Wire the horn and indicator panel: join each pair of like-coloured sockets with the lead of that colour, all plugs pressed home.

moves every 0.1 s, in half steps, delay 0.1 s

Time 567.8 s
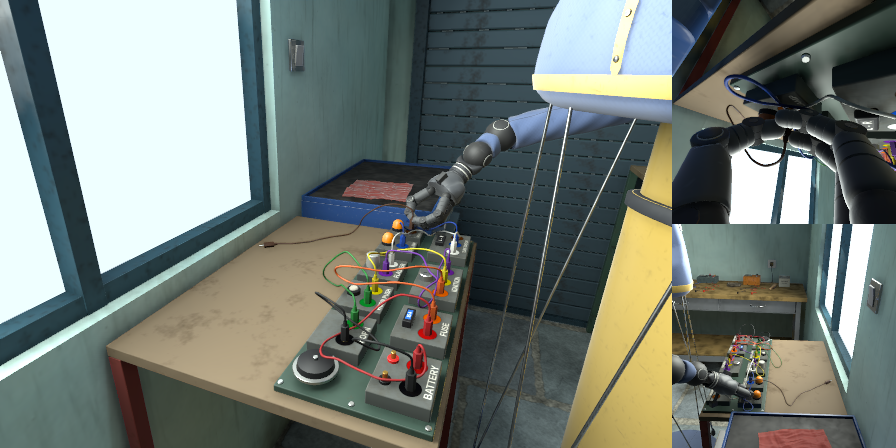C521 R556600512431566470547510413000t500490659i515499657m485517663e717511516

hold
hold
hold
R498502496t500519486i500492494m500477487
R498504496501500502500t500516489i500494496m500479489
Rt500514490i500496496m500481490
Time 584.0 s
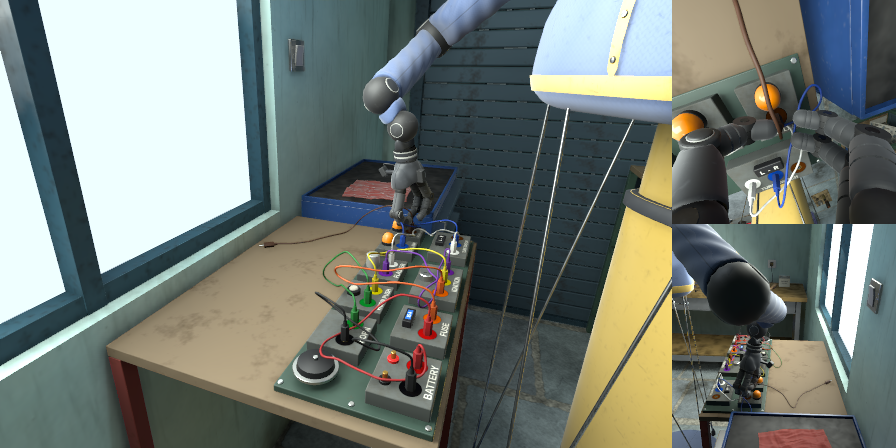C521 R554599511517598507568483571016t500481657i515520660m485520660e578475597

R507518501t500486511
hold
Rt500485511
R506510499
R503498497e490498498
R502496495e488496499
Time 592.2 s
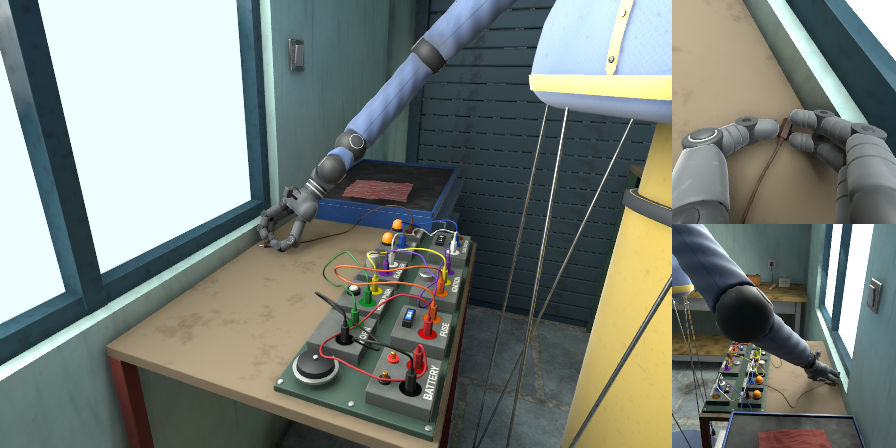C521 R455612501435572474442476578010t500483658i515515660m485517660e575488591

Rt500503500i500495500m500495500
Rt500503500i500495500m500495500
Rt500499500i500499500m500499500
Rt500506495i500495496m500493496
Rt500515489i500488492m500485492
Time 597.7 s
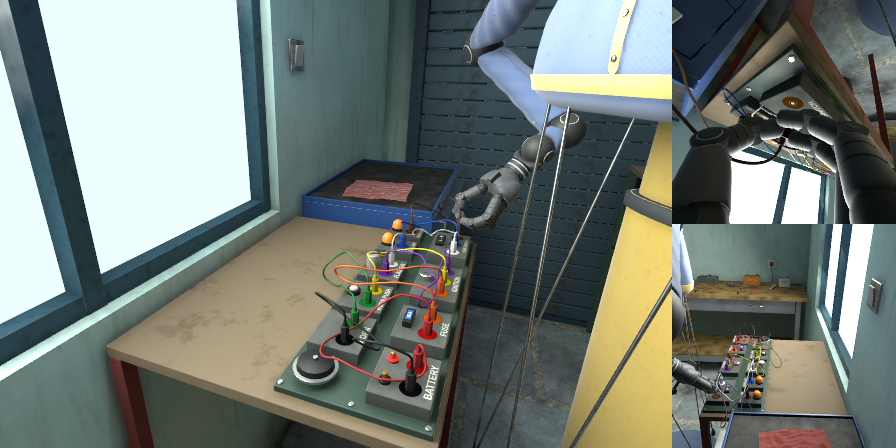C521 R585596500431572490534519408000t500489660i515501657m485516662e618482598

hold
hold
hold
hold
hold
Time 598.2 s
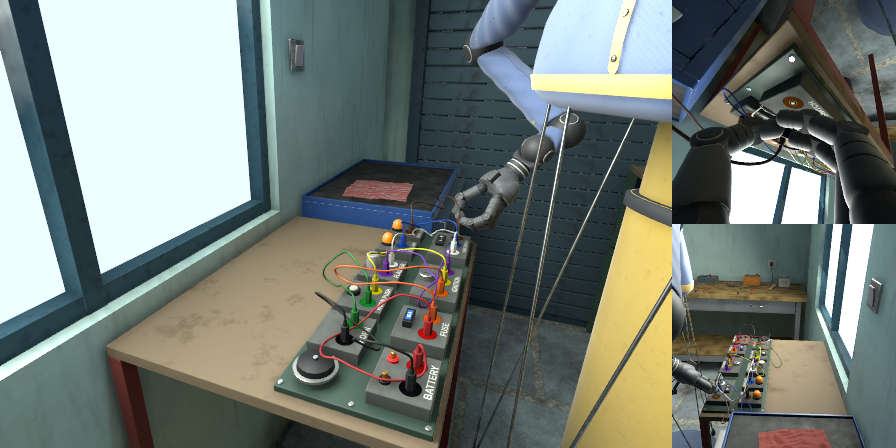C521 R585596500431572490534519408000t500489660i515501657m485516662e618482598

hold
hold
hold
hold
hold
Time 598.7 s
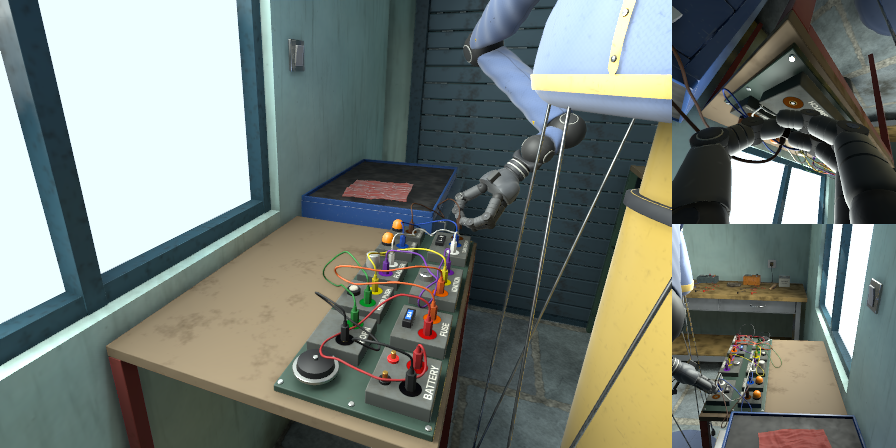C521 R585596500431572490534519408000t500489660i515501657m485516662e618482598

hold
hold
R501500497501500502500
R501506497503498503500
R500508496504496505500e514504498
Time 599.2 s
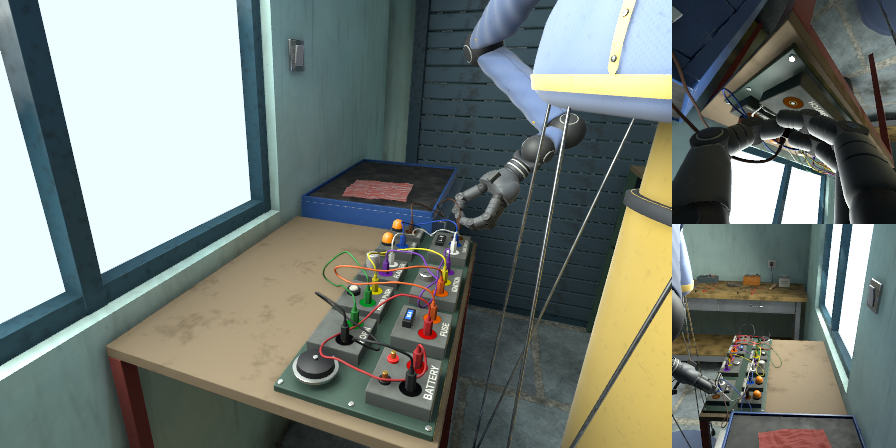C521 R585596500431572490534520408000t500489660i515501657m485516662e619483598

R500508496e517500499
R503508497501498502500e513498499
R501506497e507494501
R499504498e506490504
R499502498e506490504
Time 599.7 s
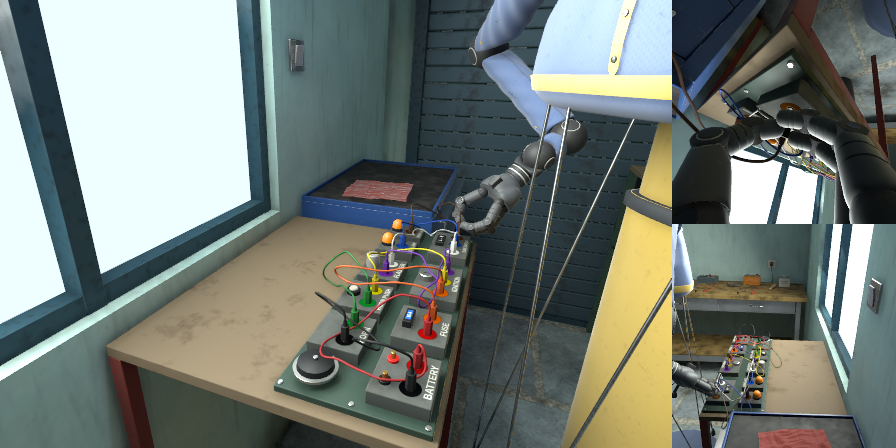C521 R585599500429570490535522409000t500489660i515501657m485516662e623483597

R499502498e506490504
R499502498
R501502497
hold
R499502498t500511493i500497498m500482489
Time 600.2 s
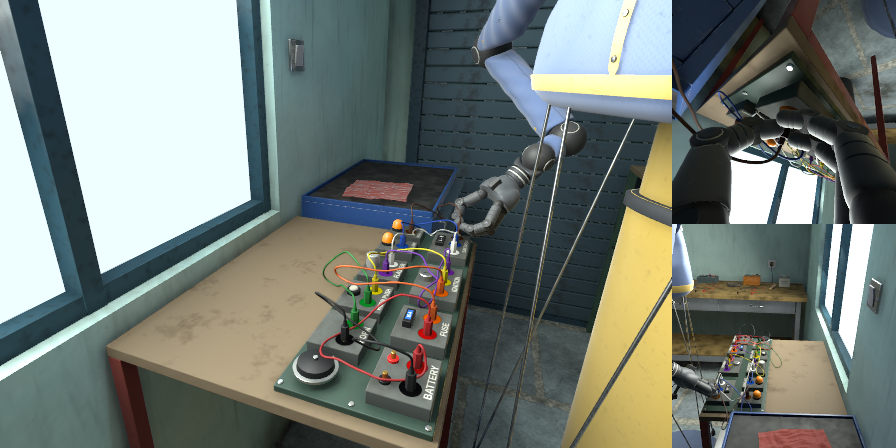C521 R585600500429570490535522409000t500488661i515501657m485515662e625483597

R499504498t500514491i500495496m500480488
R501506497t500513492i500495497m500481488
Rt500511493i500497498m500482489
R499496498t500514491i500495497m500480488
Rt500515490i500495496
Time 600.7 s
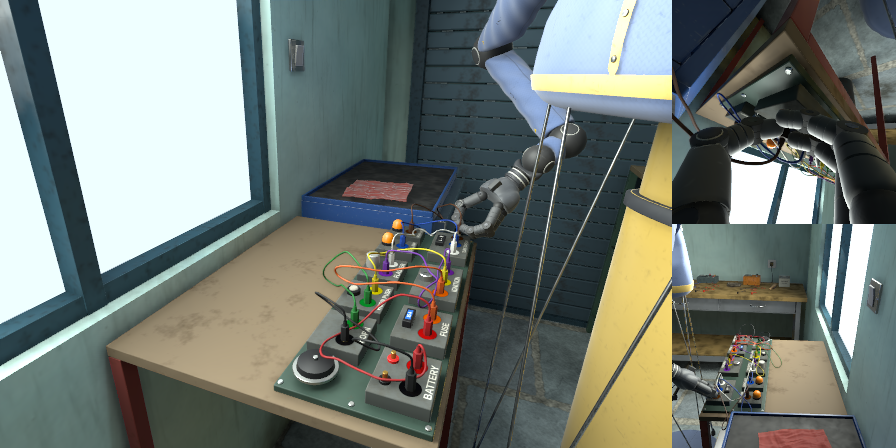C521 R585601500429570490535522409000t500488661i515500658m485515661e625484597

Rt500516490i500494496
hold
hold
hold
Rt500515489i500496497m500484493
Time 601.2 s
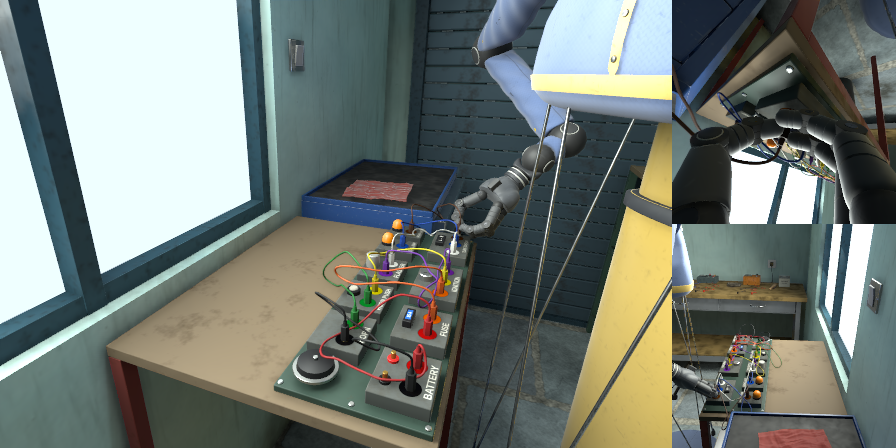C521 R585600500430570490535522409000t500488661i515500658m485515661e625484597

R500502496t500513491i500498498m500486494
R500506496501500497500
R499506498t500514490i500497497m500485493
R499504498500500496500t500516488i500495496m500483492
R499504498502500495500t500518487i500493495m500481491
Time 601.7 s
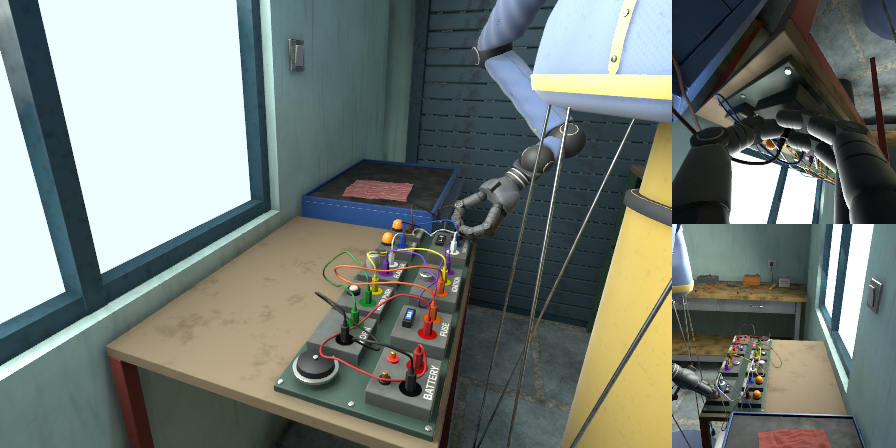C521 R585601500430571490536522409000t500488661i515500658m485515662e624484597

R501504497502500495500t500519485i500492494m500479489
R501506497501500493500t500521484i500490493m500477487
R501508497501500493500t500523482i500489492m500475486
R501508497502500495500
R501508497502500495500
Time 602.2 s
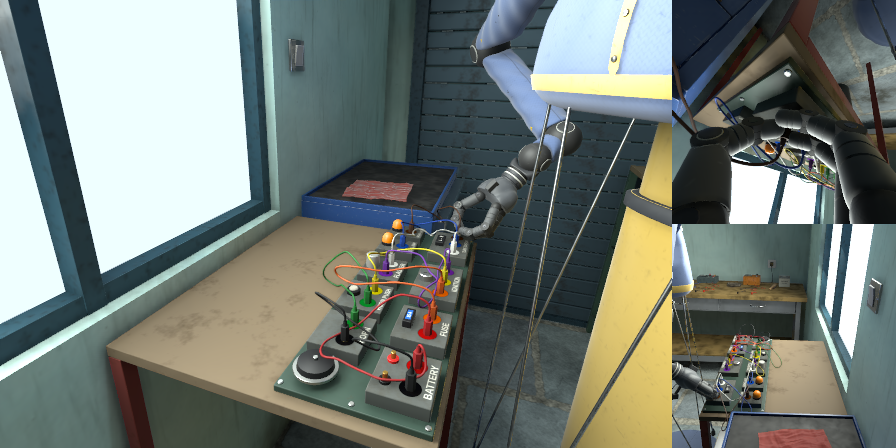C521 R585602500434575491536521409000t500489660i515499657m485516662e623483598

hold
hold
R504504498t500517488i500492494m500482491
R504502498t500505497i500498499m500494498
R504500498t500499500i500501500m500501500
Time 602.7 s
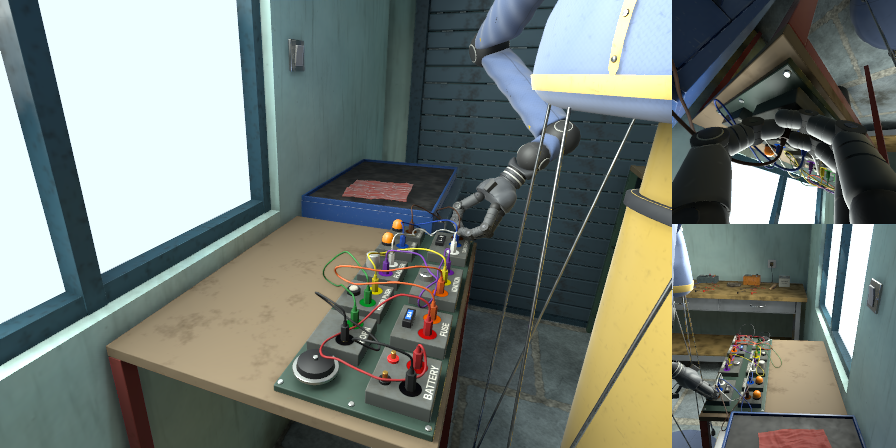C521 R585602500435576491536521409000t500489660i515499657m485516662e622482598

R504498498501500497500t500498500i500503500m500502500
R503494497500500491500t500496500i500504500m500504500
R498490496500500485500t500495500i500506500m500505500
R495486494499500470500t500491500i500516502m500508499
R494484492500500456500t500494498i500515502m500503498
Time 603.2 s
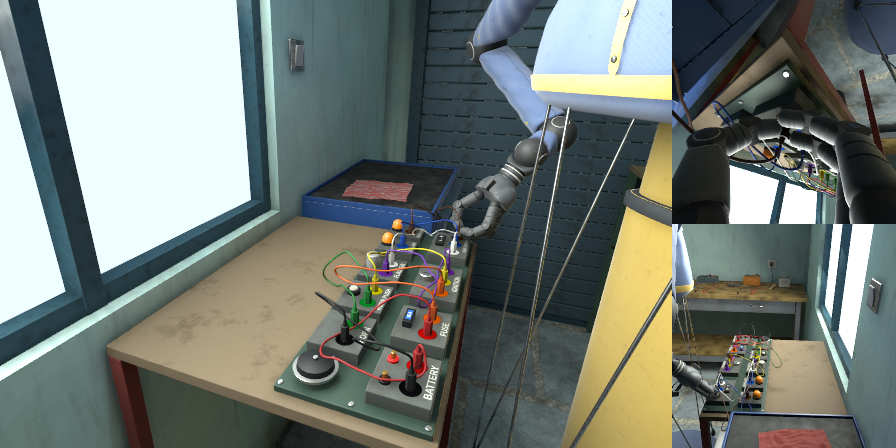C521 R585602500440580491538518409004t500485660i515503658m485519662e620479599

R497484493501498460500i500512501m500499498
R497488495501498469500i500506501m500497499
R498490496499500474500
R500488496498500477500
R500490496498498477500
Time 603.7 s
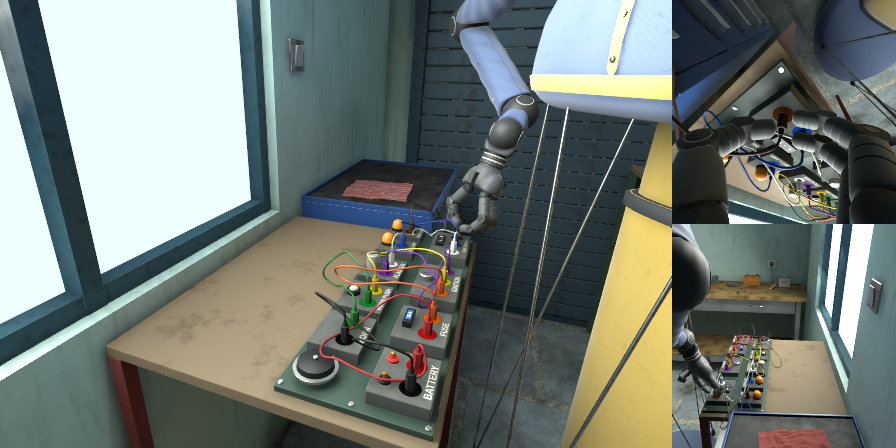C521 R584599498470595492541505409018t500479658i515519660m485520660e604460605

R500490496498498477500m500499500
R501490497500498476500
R501490497501500478500
R501492497499500478500
R502494499500500480500
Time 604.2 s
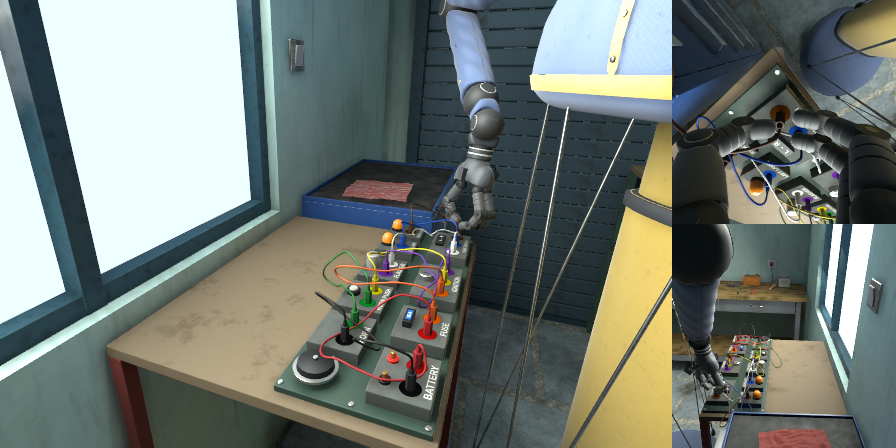C521 R584597498488599491542497409018t500479658i515519660m485519660e596453606

R501494502500500487500
hold
hold
hold
hold
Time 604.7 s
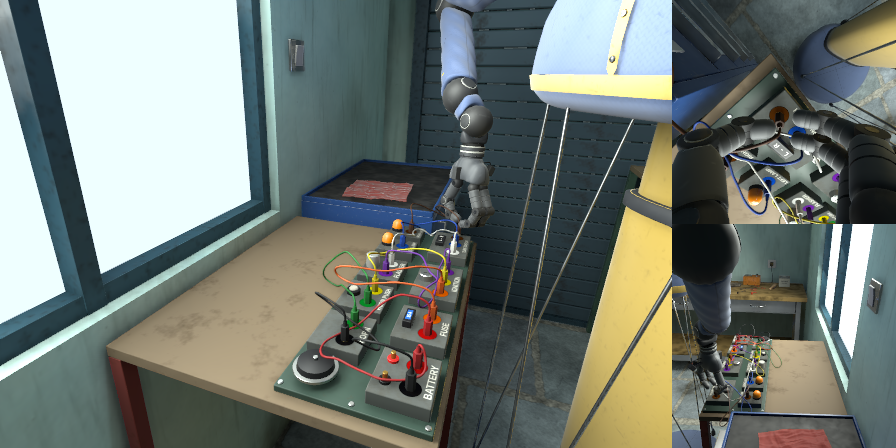C521 R584596498495599491542494409018t500479658i515519660m485519660e595453605

hold
R502500499
hold
hold
R498498492
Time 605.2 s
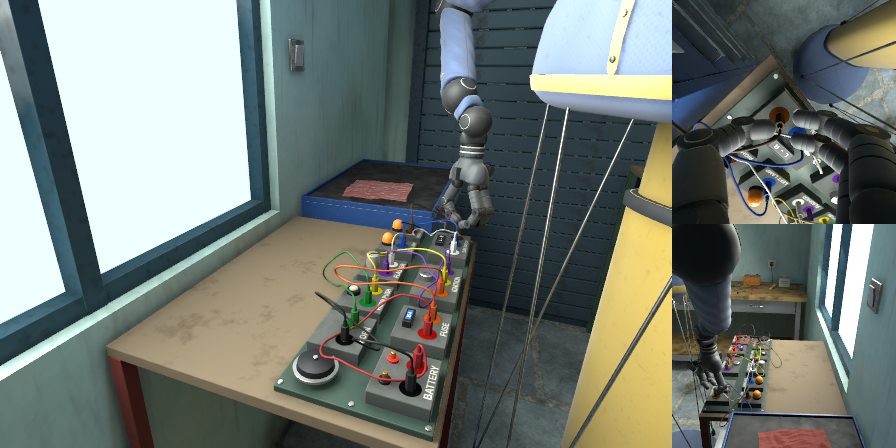C521 R584596498496600491542494409018t500479658i515519660m485519660e595453605

R497498488501500502500
R498500490
R502504495
R503506497
R501508497
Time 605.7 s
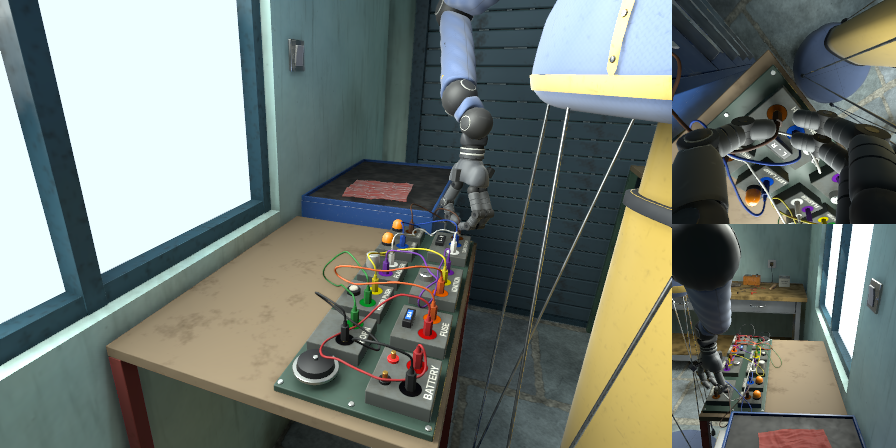C521 R584597497495600491542494409018t500479658i515519660m485519660e595456605

R501508497
R501508497
R501508497
R501508497t500499503
R501510497
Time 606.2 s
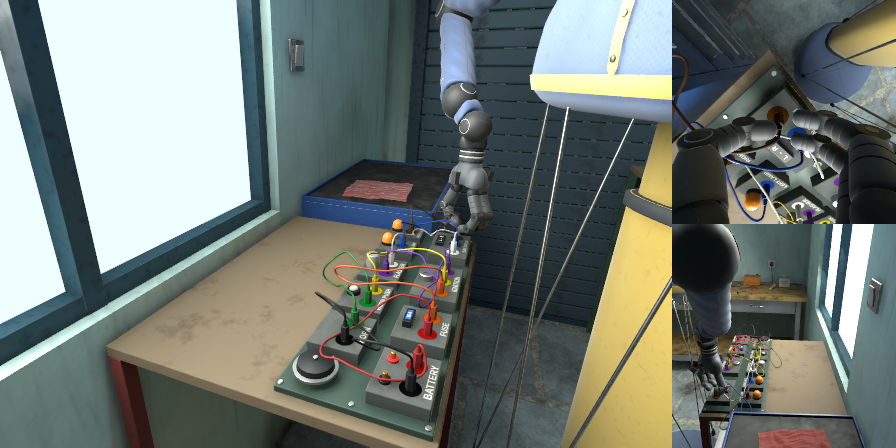C521 R583599497495600492542494409016t500481656i515519660m485519660e595457605

Rt500498504
R503508497t500497505
Rt500496506
Rt500495506
Rt500495507
Rt500494507
R502500499t500494508
